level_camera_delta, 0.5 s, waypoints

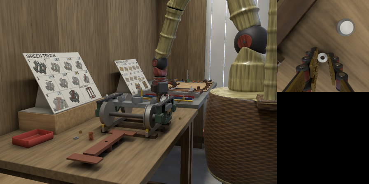R 112 343 1368, 0 100 0, -40 0 92, 19. Base. Camera 364, 0 16 99, 100 1 0

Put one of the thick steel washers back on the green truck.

R505350473500513500491 B500500500
